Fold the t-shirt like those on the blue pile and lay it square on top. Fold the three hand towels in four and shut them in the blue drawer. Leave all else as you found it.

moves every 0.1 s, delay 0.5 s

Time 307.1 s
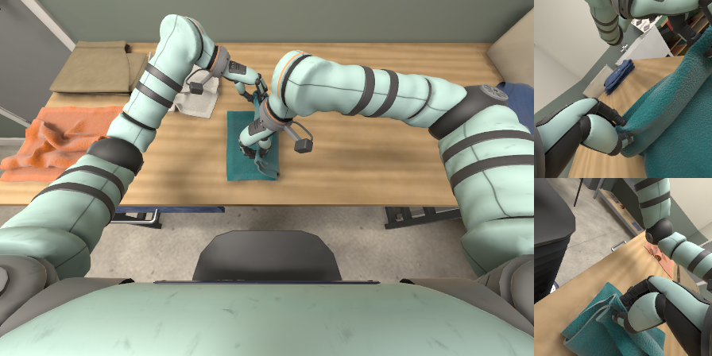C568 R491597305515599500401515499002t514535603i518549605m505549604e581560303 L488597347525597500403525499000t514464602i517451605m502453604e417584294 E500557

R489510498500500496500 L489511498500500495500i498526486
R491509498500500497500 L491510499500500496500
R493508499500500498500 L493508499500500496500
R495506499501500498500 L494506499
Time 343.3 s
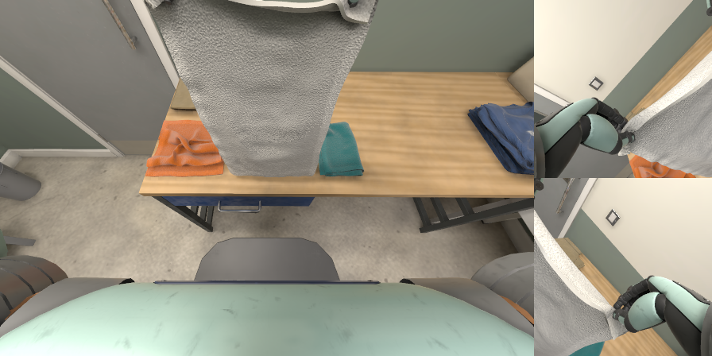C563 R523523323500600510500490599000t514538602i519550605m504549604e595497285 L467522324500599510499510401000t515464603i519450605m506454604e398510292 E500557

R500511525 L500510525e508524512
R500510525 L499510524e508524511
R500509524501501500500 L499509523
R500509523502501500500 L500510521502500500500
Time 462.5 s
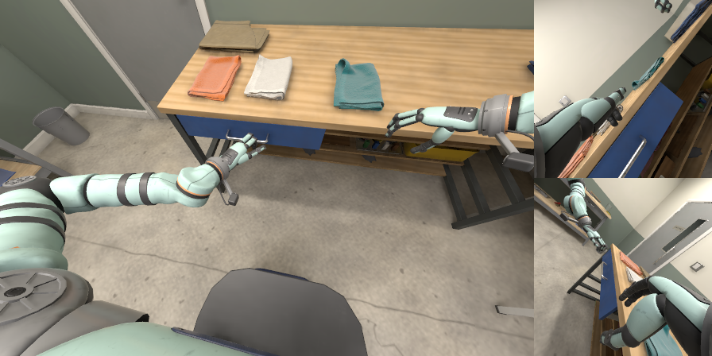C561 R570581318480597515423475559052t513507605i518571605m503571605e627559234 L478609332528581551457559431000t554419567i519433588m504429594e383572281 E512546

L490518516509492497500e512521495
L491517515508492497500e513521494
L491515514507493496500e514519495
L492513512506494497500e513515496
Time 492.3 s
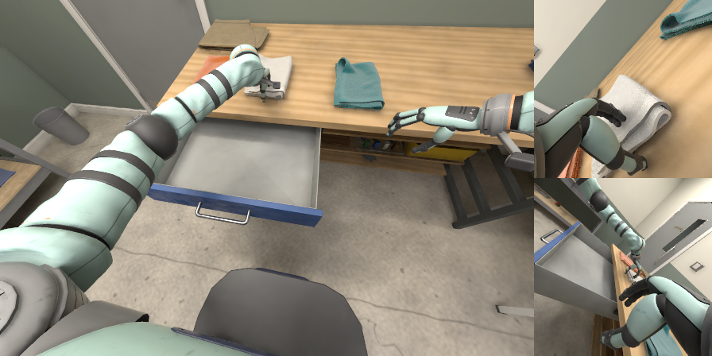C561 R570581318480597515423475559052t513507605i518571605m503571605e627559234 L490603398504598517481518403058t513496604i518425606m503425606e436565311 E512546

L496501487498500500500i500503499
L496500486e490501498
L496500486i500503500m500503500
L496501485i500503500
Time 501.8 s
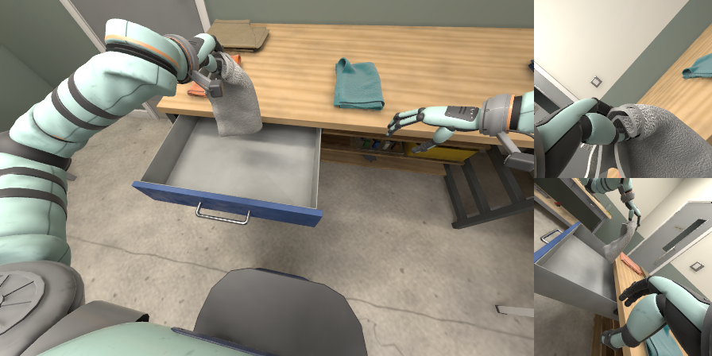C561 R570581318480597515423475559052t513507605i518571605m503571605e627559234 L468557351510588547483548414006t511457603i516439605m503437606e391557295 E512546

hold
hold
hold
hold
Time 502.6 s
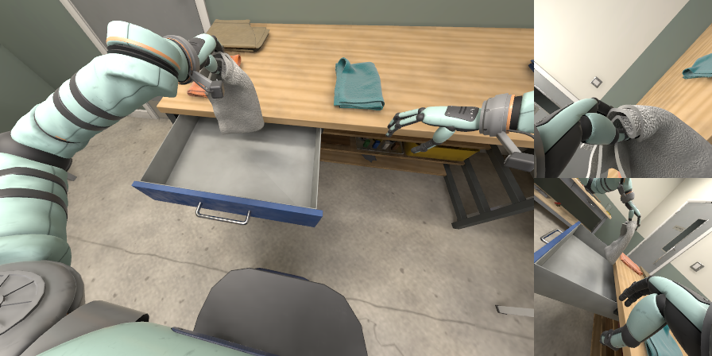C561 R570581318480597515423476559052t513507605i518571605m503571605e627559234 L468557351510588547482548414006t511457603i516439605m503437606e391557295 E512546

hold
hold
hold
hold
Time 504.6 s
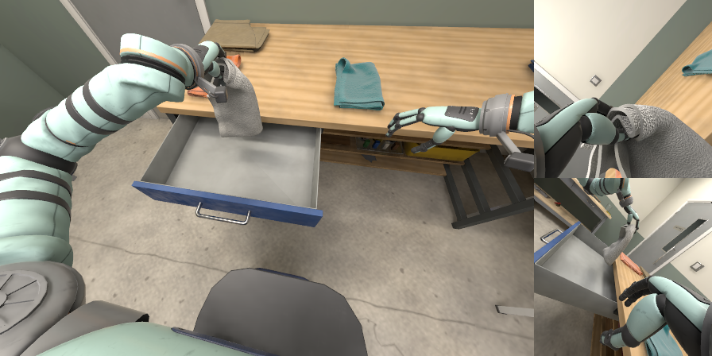C561 R570581318480597515423476559052t513507605i518571605m503571605e627559234 L468562354509588547483548414006t511457603i516439605m503437606e391560295 E512546

L500532507
L500529502499500500500
L499524496498500500500
L498519489497500501500
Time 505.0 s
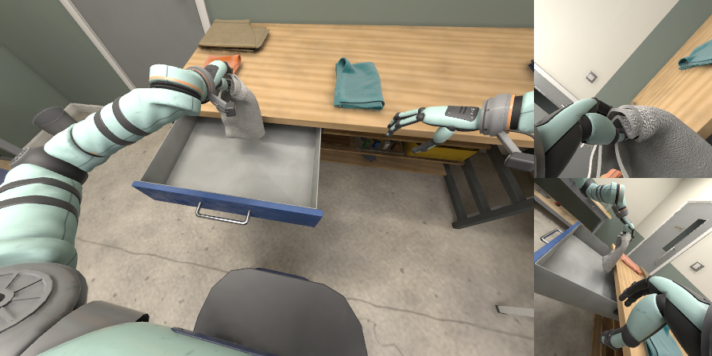C561 R570581318480597515423476559052t513507605i518571605m503571605e627559234 L468574359509588547483548414006t511457603i516439605m503437606e392566293 E512546

L497514484495500501500
L496511482494500501500
L496510482494500501500
L497510483494500501500
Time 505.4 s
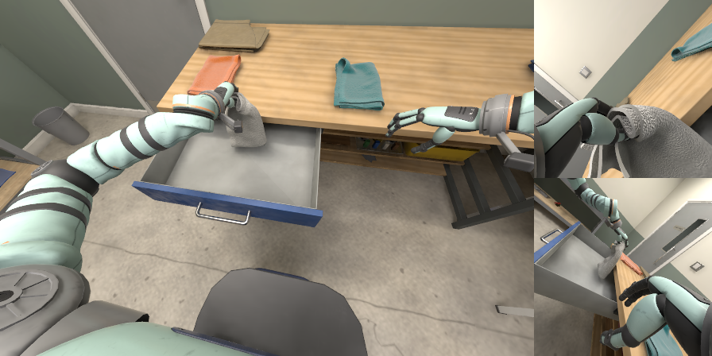C561 R570581318480597515423476559052t513507605i518571605m503571605e627559234 L469589361509589546483547413006t511457603i516439605m503437606e393573291 E512546

L496511484494500501500e497499498
L496512485494500501500e497499498
L497512485494500502500e498501497
L497512485494500502500
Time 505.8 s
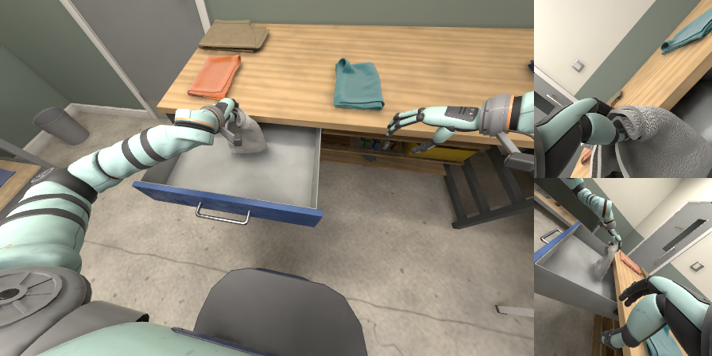C561 R570581318480597515423475559052t513507605i518571605m503571605e627559234 L467596354507592539482540410006t511457603i516439605m503438606e391576288 E512546

L497513485494500501500
L497513486494500501500
L497512487493500501500t508465476
L497512487493500501500
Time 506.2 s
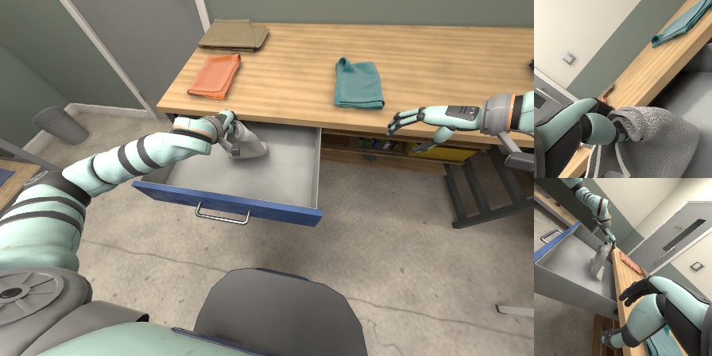C561 R570581318480597515423475559052t513507605i518571605m503571605e627559234 L466602347506595531482531407006t511458603i516439605m503438606e389576286 E512546

L497513487493500501500
L498512488494500501500
L498511488494500502500
L498510489495500502500
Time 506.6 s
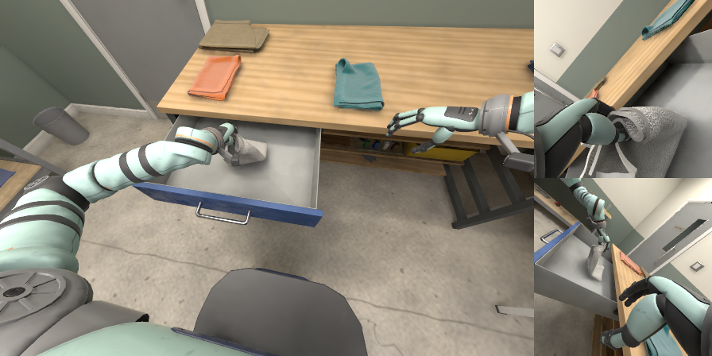C561 R570581318480597515423475559052t513507605i518571605m503571605e627559234 L465608341504598521481522404006t511458604i516440605m503439606e388577284 E512546

L498508491496500501500
L498505493496500500500
L498504495497500500500t508464475i501525491
L499502497
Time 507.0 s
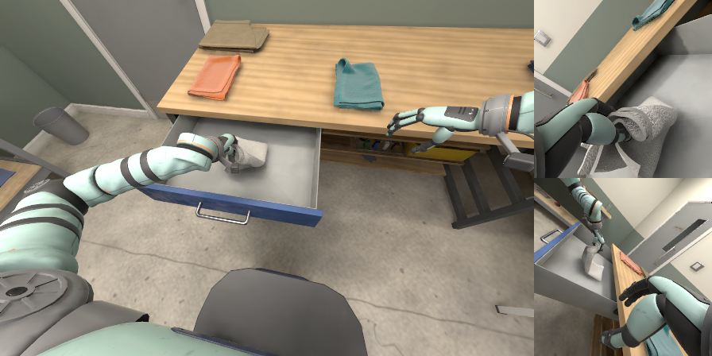C561 R570581318480597515423475559052t513507605i518571605m503571605e627559234 L464615336502599512481512403006t511458604i516440605m503439606e387578283 E512546

hold
L500498499
hold
hold
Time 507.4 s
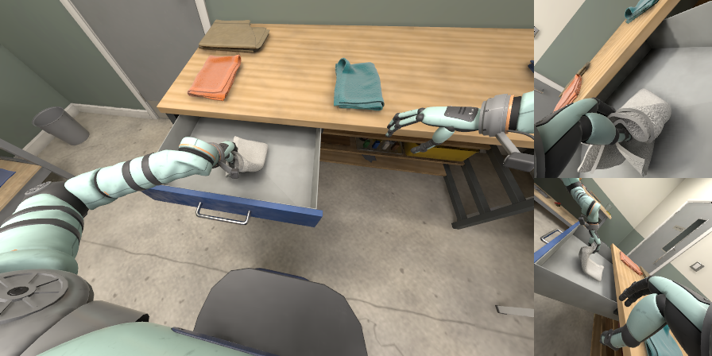C561 R570581318480597515423475559052t513507605i518571605m503571605e627559234 L463619332501600505481505402006t511458604i516440604m503439606e387579282 E512546

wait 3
L499502496499500500500
L499506494
L499509492498500501500
L498511490497500501500
L498511490497500500500
L498511490497500500500
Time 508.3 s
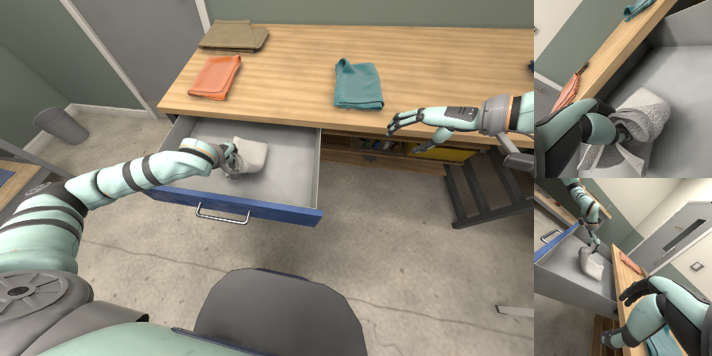C561 R570581318480597515423475559052t513507605i518571605m503571605e627559234 L463619332501600505481505402006t511458604i516440605m503439606e387579282 E512546

L498511490497500501500
L498511490497500501500
L498510491497500500500
L498507493498500500500
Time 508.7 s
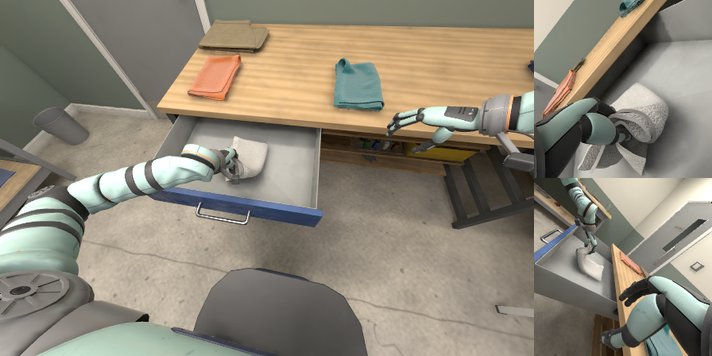C561 R570581318480597515423475559052t513507605i518571605m503571605e627559234 L462624328500600502481502402006t511458604i516440604m503439606e387581280 E512546

L499503496
hold
hold
hold
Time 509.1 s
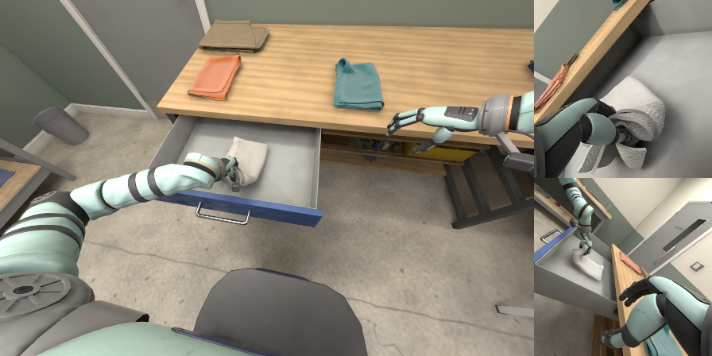C561 R570581318480597515423476559052t513507605i518571605m503571605e627559234 L462629324499600497481497402006t511459604i516441604m503439606e386583278 E512546

hold
hold
Lt507464476
Lt506468481i501521494m501515495
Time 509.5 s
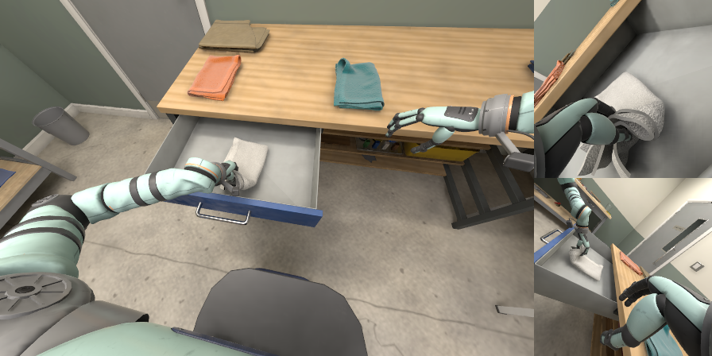C561 R570581318480597515423475559052t513507605i518571605m503571605e627559234 L461632322499600495481495402006t511459604i516441604m503439606e386584277 E512546

Lt506470483i501519494m501514495
Lt505476487i501517495m501513496
Lt502493496i501513498m500511498
Lt501510500i501508500m500509499
L500498499t501513500i501507500m500508499
Lt501511499i500506500m500507499
Lt500507498m500505499
Lt500504498i500504500m500504499
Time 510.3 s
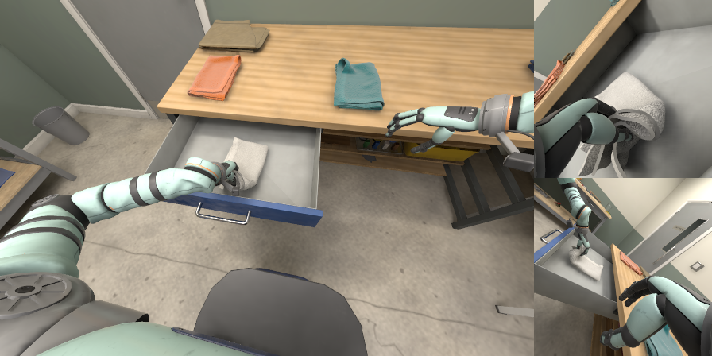C561 R570581318480597515423475559052t513507605i518571605m503571605e627559234 L461632322499600495481495402007t512460604i517441605m503440606e386584277 E512546

Lt500503499i500501500m500501499
Lt500505499i500496500m500496499
L499498500i500494500m501495500
Lt500502500i500494500m501495500
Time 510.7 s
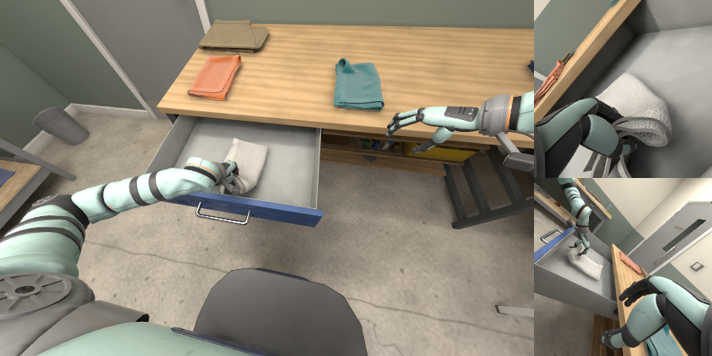C561 R570581318480597515423475559052t513507605i518571605m503571605e627559234 L462631322499600495481495402015t513475605i518447605m503447606e386584277 E512546

L500498499i500495500m500495501
Lt500501501i500495500m500494500
hold
hold
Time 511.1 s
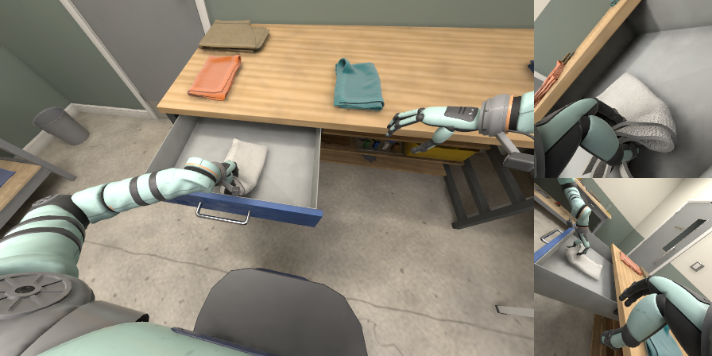C561 R570581318480597515423475559052t513507605i518571605m503571605e627559234 L462631322499600495481495402021t513481603i518447605m503447605e386584277 E512546

Li500498500
Lt500504500i500495500m500495500
hold
hold
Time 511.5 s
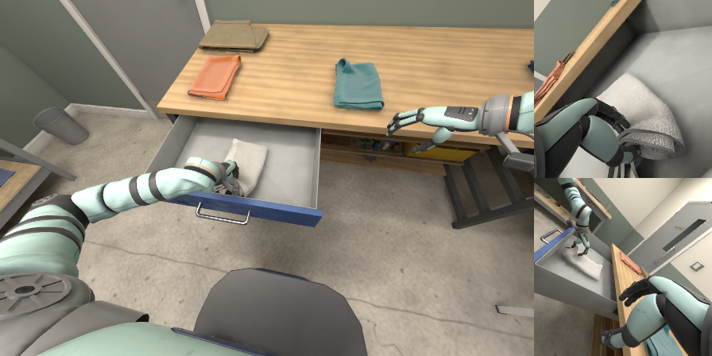C561 R570581318480597515423475559052t513507605i518571605m503571605e627559234 L462631322499600495481495402029t513483604i518441605m504440605e386584277 E512546

Lt500501500i500499500m500499500
Lt500505500i500495500m500496500
L500497500
hold
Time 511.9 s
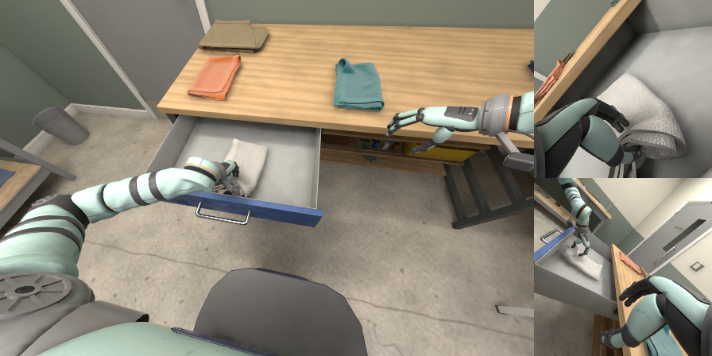C561 R570581318480597515423475559052t513507605i518571605m503571605e627559234 L462631322499600495481495402035t513484604i518437606m504437605e386584277 E512546

L499498499
hold
Lm500499500
Lt500503500i500498500m500497500
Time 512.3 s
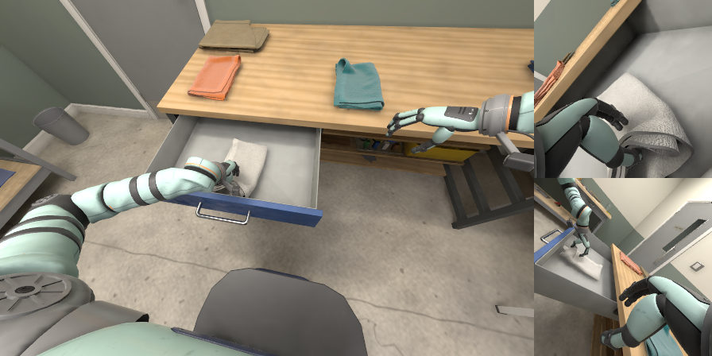C561 R570581318480597515423475559052t513507605i518571605m503571605e627559234 L462631323499600495481495402043t513488604i518433606m504433605e386584277 E512546

hold
hold
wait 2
L500500498498499501500
L500501496495499501500
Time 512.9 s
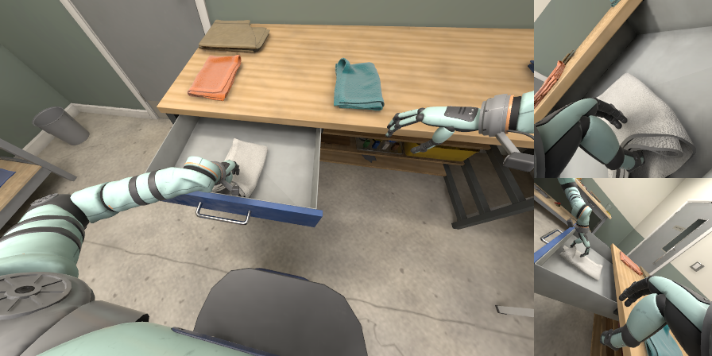C561 R570581318480597515423475559052t513507605i518571605m503571605e627559234 L461631323499600495481495402050t512492604i518429606m504429605e386584277 E512546

L499500495494500501500
L498500495493500501500e501494507
L498499494491500502500
L499495493490500502500
L498487493491500502500
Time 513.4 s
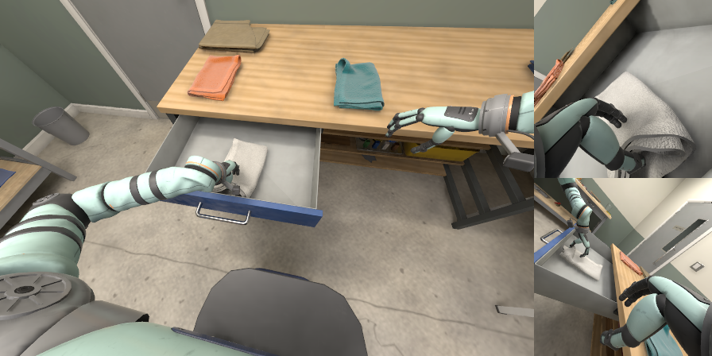C561 R570581318480597515423476559052t513507605i518571605m503571605e627559234 L462631322498600493482493402053t512494604i518428606m504428605e386584277 E512546

L497480494493500501500i500499499m500499500
L497475496496500500500i500499499
L495471498i500499500
L493470502501500500500
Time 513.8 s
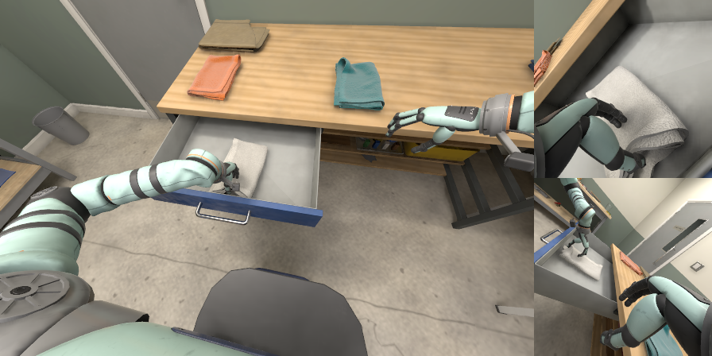C561 R570581318480597515423476559052t513507605i518571605m503571605e627559234 L461631319496598481482480404053t512494604i518428606m504428605e387581280 E512546

L491472505503500500500t500501500
L489473509504500499500
L488474512504500499500
L488476514504500499500
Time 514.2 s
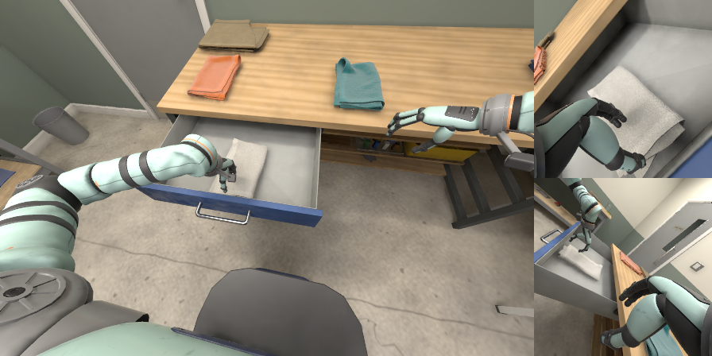C561 R570581318480597515423475559052t513507605i518571605m503571605e627559234 L460622317495596473482472406054t512494604i518428605m504427605e386575283 E512546

L487477516505500499500i500499500m500499500
L486479518505500500500
L486480520504500500500
L487482520505500499500
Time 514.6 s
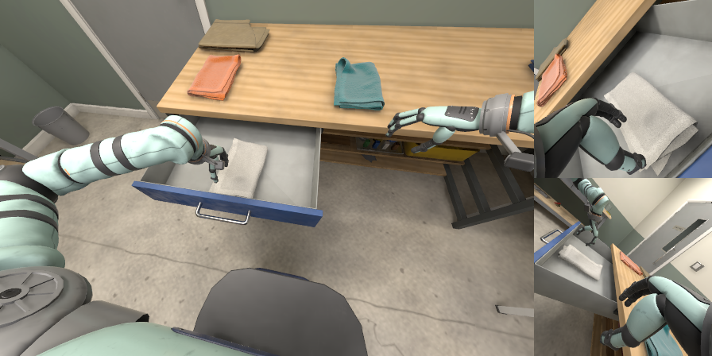C561 R570581318480597515423475559052t513507605i518571605m503571605e627559234 L456610320496597477482477404055t512494604i518427605m504427605e382566284 E512546

L488483520505500499500
L488485520505500499500
L489486521506500499500t500501500
L489487521506500499500
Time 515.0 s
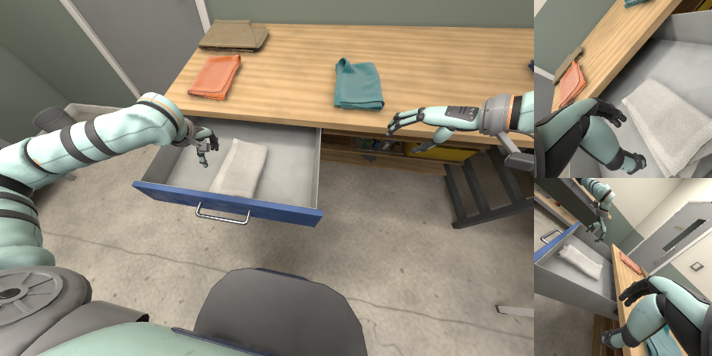C561 R570581318480597515423475559052t513507605i518571605m503571605e627559234 L450601328497599484482483403055t512495604i518426605m504426605e379559282 E512546

L490488522506500499500e502505501
L490490522506500499500e503508502
L490491522506500499500
L491491522505500499500
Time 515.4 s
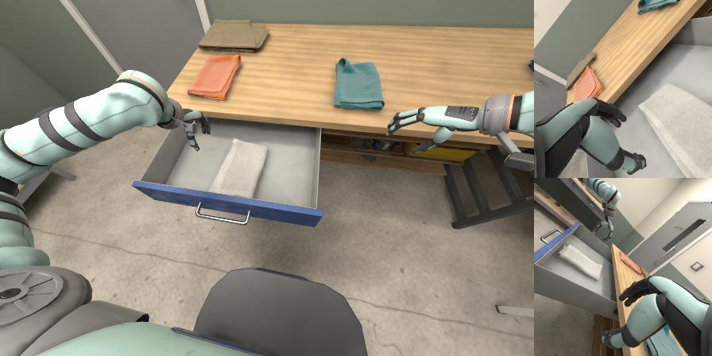C561 R570581318480597515423475559052t513507605i518571605m503571605e627559234 L445594338498600491481491402056t512495604i518426605m504426605e377555280 E512546

L491491522506500499500
L492493522506500499500
L492493522506500499500t500501500i500499500m500499500
L493493521505500499500
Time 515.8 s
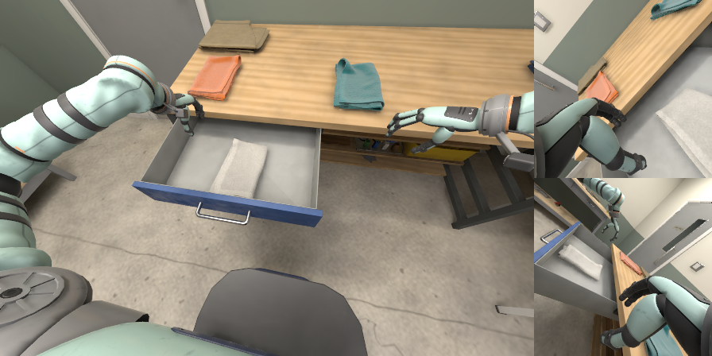C561 R570581318480597515423476559052t513507605i518571605m503571605e627559234 L440590349500600499481499402056t512495604i518426605m504426605e377556280 E512546

L493495519505500499500
L494496516504499500500
L495496513504499500500
L497496510503500499500
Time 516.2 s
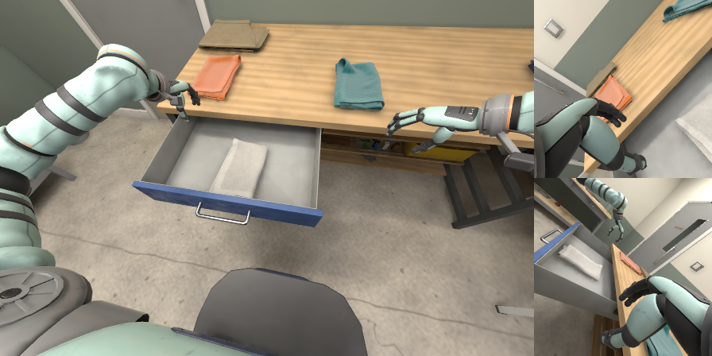C561 R570581318480597515423476559052t513507605i518571605m503571605e627559234 L436587359501600507481507402056t512495604i518426605m504426605e378558281 E512546

L497497508502500500500
L498497504502500500500
hold
hold
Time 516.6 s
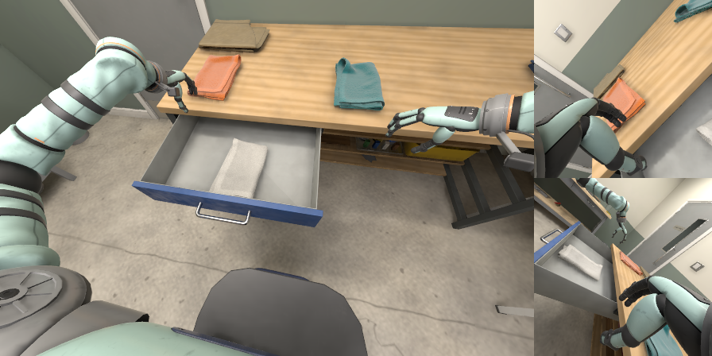C561 R570581318480597515423476559052t513507605i518571605m503571605e627559234 L433586368502599513482513403058t512496604i518425605m504425605e381560283 E512546

hold
hold
hold
L501498499
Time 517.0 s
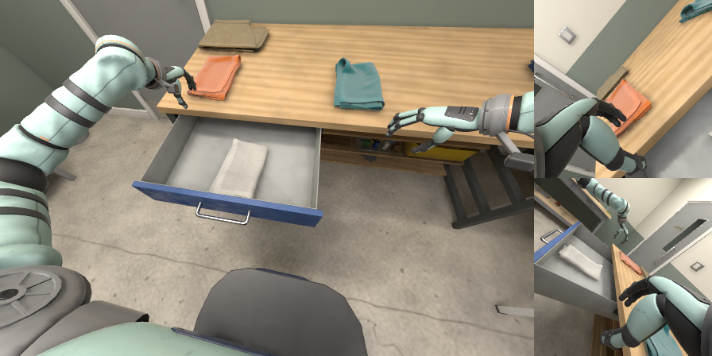C561 R570581318480597515423476559052t513507605i518571605m503571605e627559234 L432585371503599516481516403058t512496604i518425605m504425605e382561284 E512546

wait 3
L500498504i500499500
L501498511499500500500t500501500m500499500
L502498517
L502497521t500502500i500499500m500498500
L501497524500500501500
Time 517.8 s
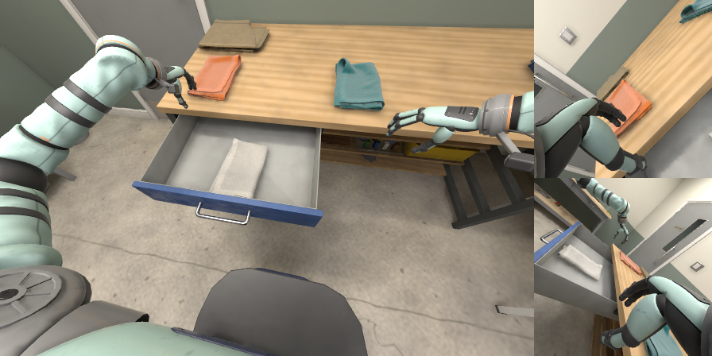C561 R570581318480597515423476559052t513507605i518571605m503571605e627559234 L433585371503599516481517403058t512496604i518425605m504425605e382561284 E512546

L501497524499500501500i500499500
L502498523
L502500522500500500500t500501500i500499500m500499500
L502502521500500500500
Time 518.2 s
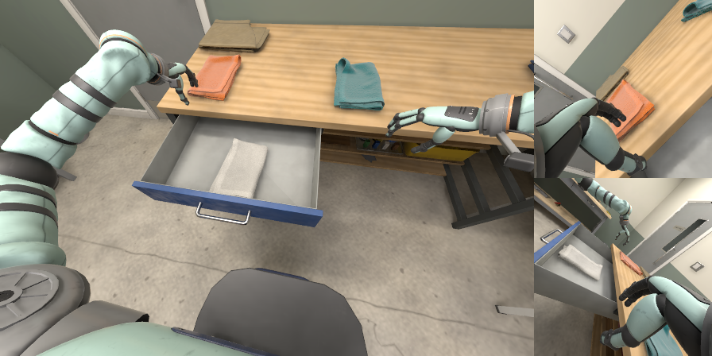C561 R570581318481597515423476559052t513507605i518571605m503571605e627559234 L433585376503599515481515403059t512496604i518425605m504425605e385562288 E512546

L502503519499500500500t500501500i500498500
L502505517
L501508515500500501500t500502500m500498500
L501511513500500501500
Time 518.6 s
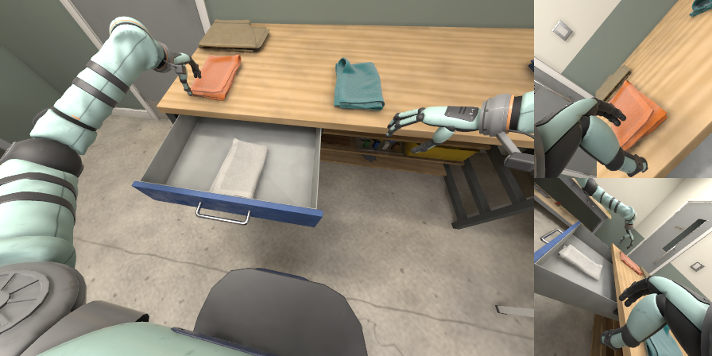C561 R570581318481597515423476559052t513507605i518571605m503571605e627559234 L434584387503599513481514403061t512498604i518424605m504424605e393562295 E512546

L501512511i500499500
L501514508500500500500
L501515505499500500500
L501513502
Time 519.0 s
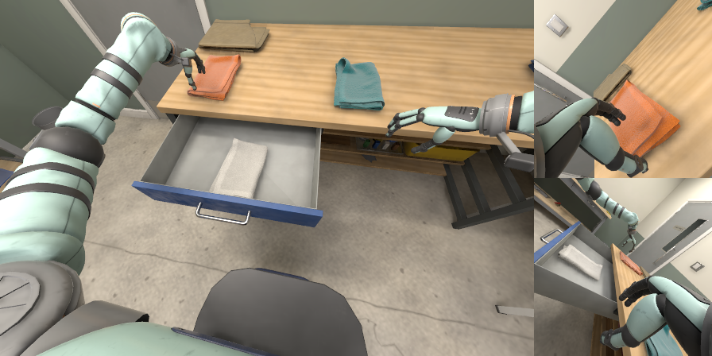C561 R570581318481597515423476559052t513507605i518571605m503571605e627559234 L435587396503599511481512403063t512498604i518422605m504423605e402562301 E512546

L500509501
L500505499
hold
hold
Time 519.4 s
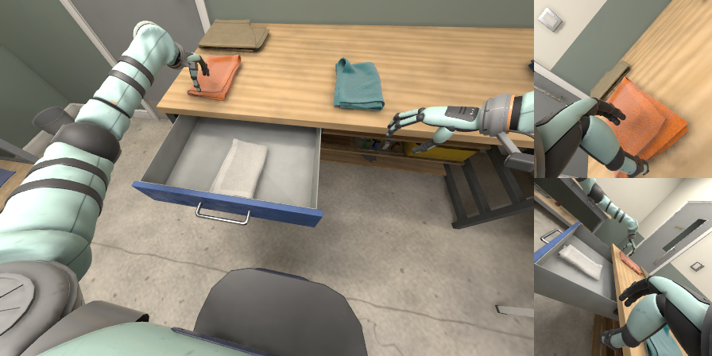C561 R570581318480597515423476559052t513507605i518571605m503571605e627559234 L435593402502599511481511403066t512500604i518421605m504421605e408562304 E512546

hold
hold
L500503499
L500508499500499500500
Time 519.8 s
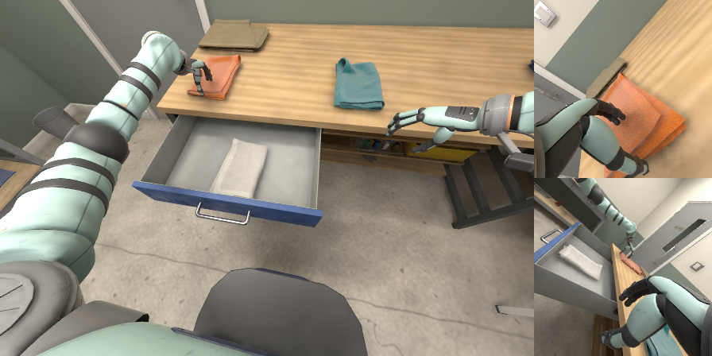C561 R570581318480597515423476559052t513507605i518571605m503571605e627559234 L436598403502600510480510402066t512500604i518421605m504421605e411564305 E512546

L499506499
hold
hold
hold
L500500498
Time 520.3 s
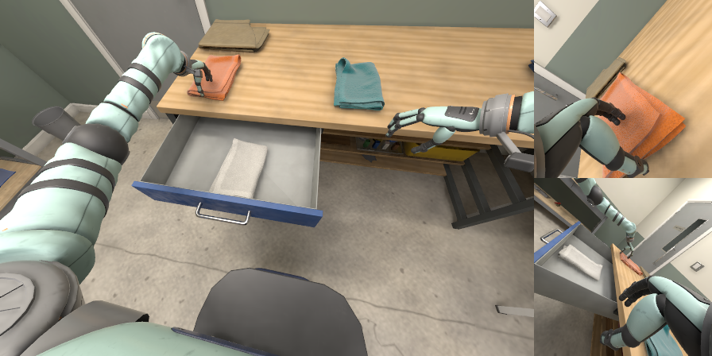C561 R570581318480597515423476559052t513507605i518571605m503571605e627559234 L436599403502599510481510402066t512500604i518421605m504421605e411564305 E512546

L500502499
L500503499
L500502498
L500501498m500499501
Li499499500
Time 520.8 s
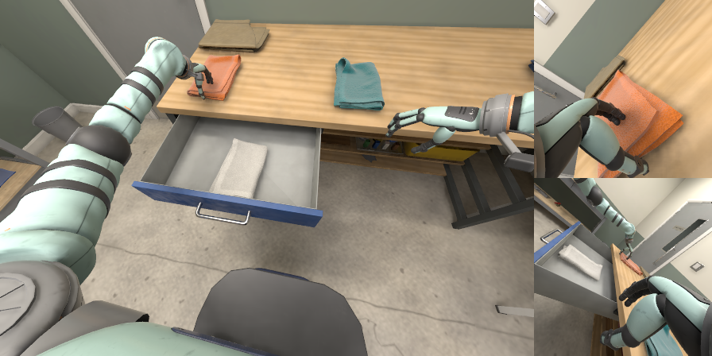C561 R570581318480597515423475559052t513507605i518571605m503571605e627559234 L435601403502600510481510402066t512500604i518421605m504421605e411565305 E512546

hold
hold
hold
L500500499
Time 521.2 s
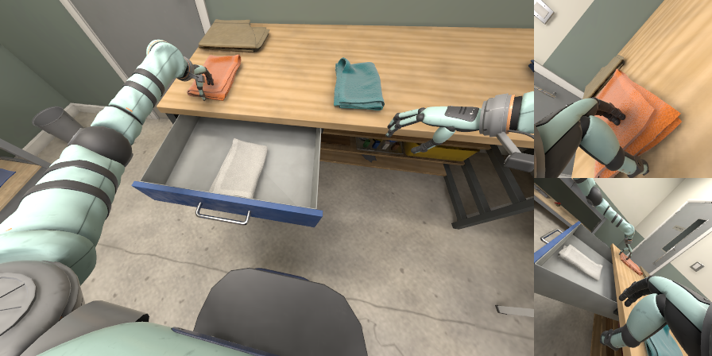C561 R570581318480597515423475559052t513507605i518571605m503571605e627559234 L435602403502599510481510402066t512500604i518421605m504421605e411566305 E512546

hold
hold
L500501498
Li501500499
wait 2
Li500501500
hold
L499500498i500501501
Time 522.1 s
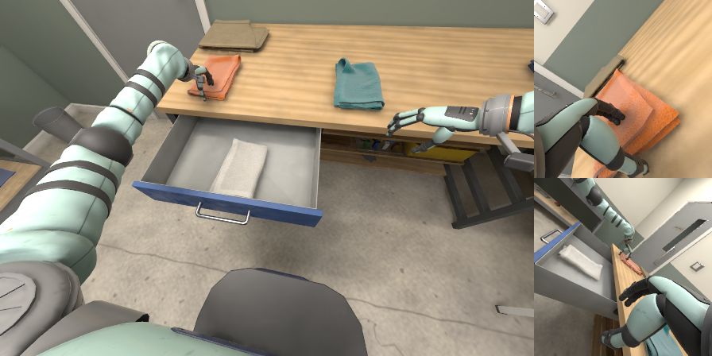C561 R570581318480597515423475559052t513507605i518571605m503571605e627559234 L436603403502599510481510402067t512500604i517420605m503421606e411566305 E512546

L498500493m500500499
L497500488
L496500485499501500500
L496500484i500503500
L496500484
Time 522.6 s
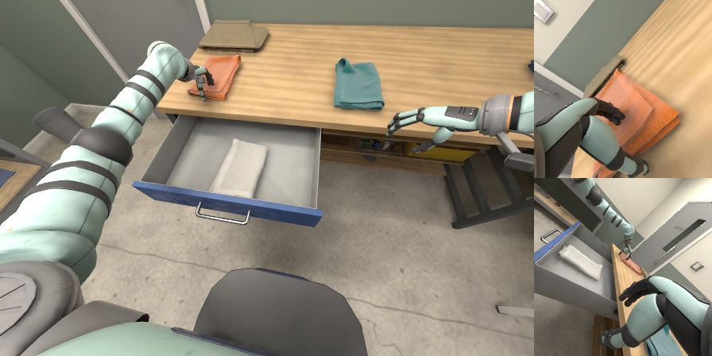C561 R570581318480597515423475559052t513507605i518571605m503571605e627559234 L436603403502599510482511402067t512500604i518420605m504421605e411566305 E512546

L496500485i500503501m499503501
L496500485i500503501
L496500485
L495500485m500504501
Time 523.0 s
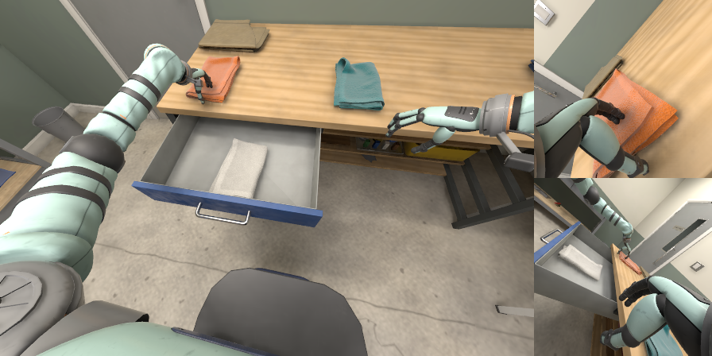C561 R570581318480597515423475559052t513507605i518571605m503571605e627559234 L435603399502599510481511402068t512500604i518419605m504419604e407568302 E512546

L496500485i501503500
L496500485498500500500
L496501485499500500500
L497503488504500499500m500503500
